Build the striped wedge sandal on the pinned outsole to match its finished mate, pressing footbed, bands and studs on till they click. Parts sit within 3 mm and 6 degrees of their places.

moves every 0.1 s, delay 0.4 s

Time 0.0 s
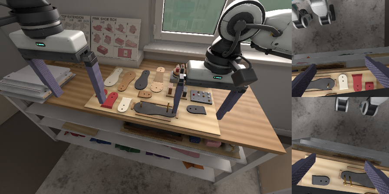C544 R542580310500600500402500518128e606522271 L453561310500600500402500518128e391488269

hold
B504500500
B514500500
B528500500
B542500500
B552500500
B558500500
B561500500
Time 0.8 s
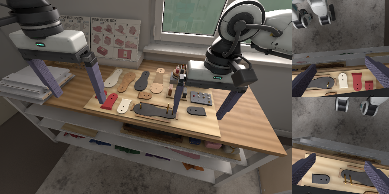C544 R542580310500600500402500518128e606523272 L453561311500600500402500518128e391488269

B560500500
B556500500
B549500500
B538500500
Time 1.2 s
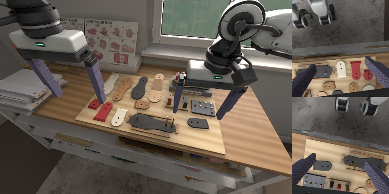C544 R542580310500600500402500518128e605522268 L453561310500600500402500518128e390488265

B525500500
B511500500
hold
hold
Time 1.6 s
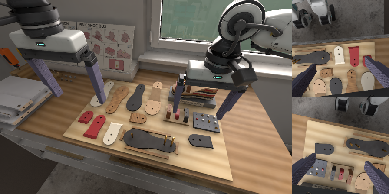C545 R542580310500600500402500518128e606522269 L453562310500600500402500518128e391488266

hold
hold
hold
hold
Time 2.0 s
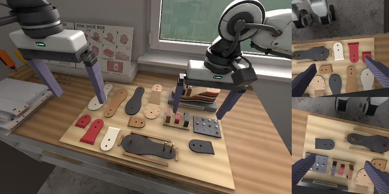C544 R542580310500600500402500518128e606522272 L453561310500600500402500518128e391488269

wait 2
R500499500e499502500 L500499500e500504499
Re499505500 Le501507498
Re498507500 Le502510497
Re498508500 Le502511496
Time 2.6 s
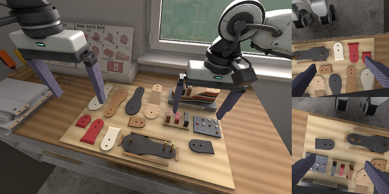C544 R542580310500600500402500518128e606522272 L453561310500600500402500518128e391488269

Re497509499 Le503513496
Re497510499 Le503514496
Re497510500 Le503515497
Re497510500 Le503514497
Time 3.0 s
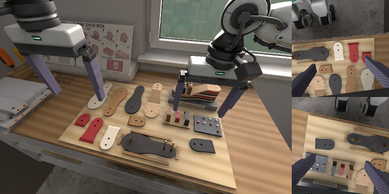C544 R542576310500600500402500518128e606521271 L453558310500600500402500518128e391487268

Re497509500 Le503513497
R500500500e497508500 L500501500e503511498
Re497507500 Le503509498
R500501500
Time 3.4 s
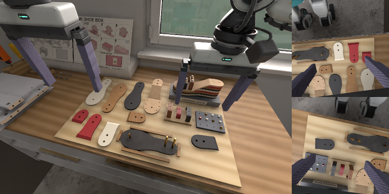C544 R542568310500600500402500518128e605517271 L453549310500600500402500518128e392485266

Re499503500 Le501504499
hold
hold
hold
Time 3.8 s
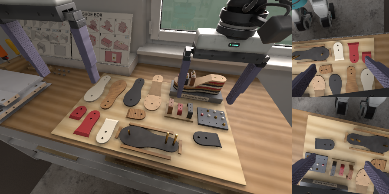C544 R542561310500600500402500518128e603514271 L453543310500600500402500518128e394483265

hold
hold
L499500500
L497499501500499500500
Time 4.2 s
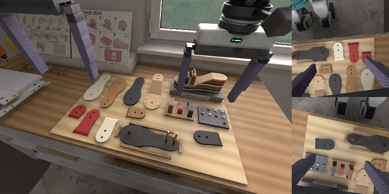C544 R542560310500600500402500518128e603513271 L453541310500600500402500518128e394483265

L494498502501498500500
L490497502502497499500
L487496502502496499500e492501489
L484495502502495499500e492500487
L481494502503493499500e489503486
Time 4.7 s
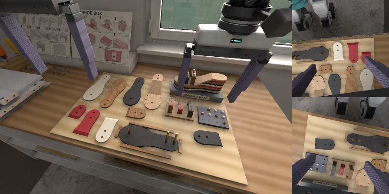C544 R542560310500600500402500518128e603513271 L453541310500600500402500518128e394483265

L478495502503492498500e487506484
L475495502503492498500e486507482
L474495502503492498500e485509482
L473495500503492497500e484511481
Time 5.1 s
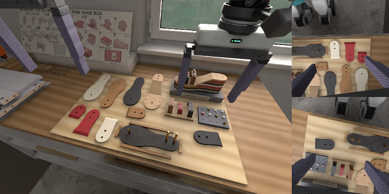C544 R542560310500600500402500518128e603513271 L446539312502600504401501511128e390484261

L472497499503491496500e482514480
L472499499503491495500e482516480
L473501498503492495500e483519481
L474503497502492494500e483522483
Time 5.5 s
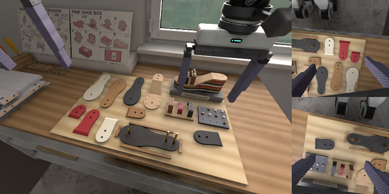C544 R542560310500600500402500518128e603513271 L436537312505599509400505498128e384487253

L476506497501492493500e484524485
L480508498501494493500e485526488
L484510498501495493500e486529491
L488512499501496493500e487531494
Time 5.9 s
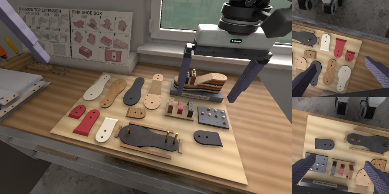C544 R542560310500600500402500518128e603513271 L425536312511598514402513488128e376494245

L492514500500498493500e489531499
L498514501500499493500
L503514503500500493500e494529507
L507514505500502494500e496528512
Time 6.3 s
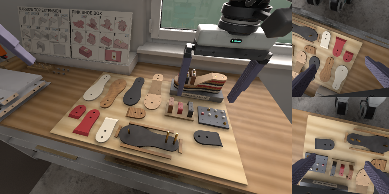C544 R542560310500600500402500518128e603513271 L416540311521596517405524478128e369507239

L512513506500504495500e498527518
L516511507500506496500e500525521
L519509507501506497500e502521524
L522507508501507499500e505519526
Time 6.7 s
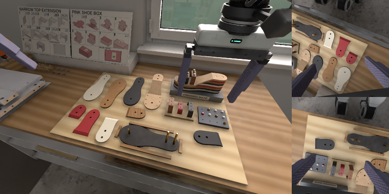C544 R542560310500600500402500518128e603513271 L415546312533593518410536477128e365520240

Re501498499 L524504508501508500500e507513528
Re501499499 L525502509502508501500e508506527
Re499500500 L526499508503508503500e510502528
L525497507503509504500e512499527
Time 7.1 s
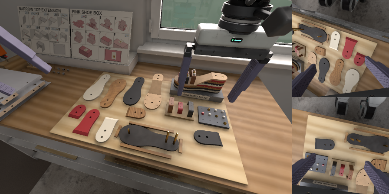C544 R542560310500600500402500518128e603513271 L421550314539591516410541484128e365531249

Re500500500 L523496506504508505500e511494525
L522495506504507506500e512490522
L520493505504507507500e512487521
L518493505505507507500e512487519
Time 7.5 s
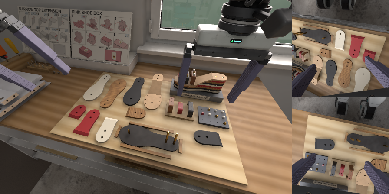C545 R542560310500600500402500518128e603513271 L433551318538591514408539498128e368535261

L516493504505506507500e512484516
L513492503505505508500e512482514
L511491503505504508500e511483512
L510492503505503507500e511483510
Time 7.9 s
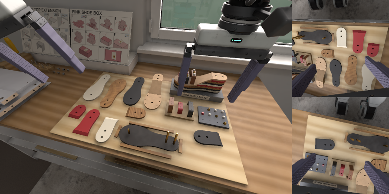C545 R542560310500600500402500518128e603513271 L442549320532594515405531509128e374531272

L508493503505502507500e509484507
L506493502504502507500e508484505
L504493502504502506500e507486504
L503494502503501505500e506488503
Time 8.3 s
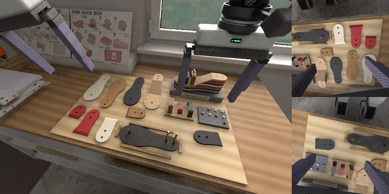C544 R542560310500600500402500518128e603513271 L448546322520596520403517519128e379524278

L502495501503501504500e505491502
L502496501502501503500e504492501
L501497501501500503500e503494501
L501498501501500502500e501496500
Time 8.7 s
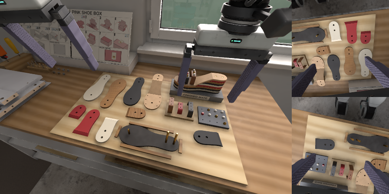C544 R542560310500600500402500518128e603513271 L450543323512596525403507522128e383517281

hold
L500500500
hold
hold
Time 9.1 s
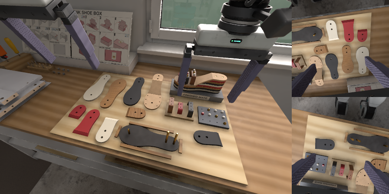C544 R542560310500600500402500518128e603513271 L451541324507596528403500523128e385513282

R509508498e508498493 L497507509500500500496
R520518497500499500497e518501486 L495514519500500500489
R529527496500498500500e525511483 L493523529
R534534494500498500495e528519481 L491528536500500499484
R536538493500498500500 L490532539
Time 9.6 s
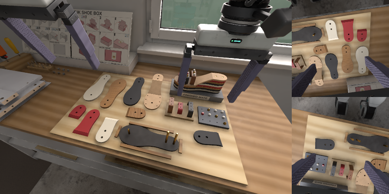C544 R543560310500600500402500518128e603513271 L451541324507596529403500523128e385513282

R537539493500498500500 L490532539501500500494
R537539494 L490532539
R537539494500498499496 L490532539501500500493
R536538494 L490533539
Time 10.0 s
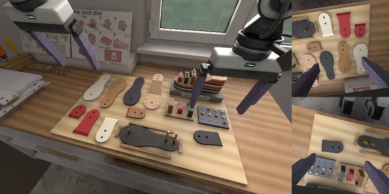C545 R556573308500600500401500516123e613517264 L448551337507596528403501523111e384517283

R534537494500498500500 L490533538501500500493
R527530495 L490532538
R519522496 L491532539501500500494e512507512
R509511498 L490533539
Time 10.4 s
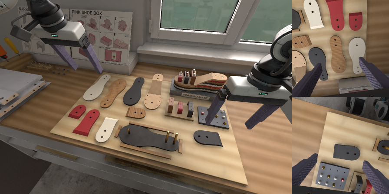C544 R572590305500600500401500513119e624527253 L443566354507596528403501523098e385523286

R503503500 L490532539501500500493
L491532539
L491532539501500500494
R500500500 L491532539
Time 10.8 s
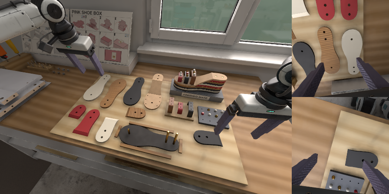C544 R582602303500600500401500512119e629533245 L439580371507596528403501524085e390527291

L492531537501500500497
L494525529
L496518520
L498508511
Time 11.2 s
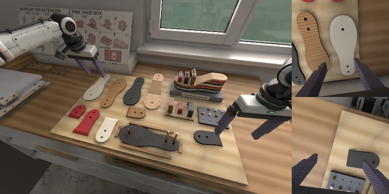C544 R582602303500600500401500512119e629533244 L435592385507596528403501524072e399533298

L500502504
hold
hold
L501506500
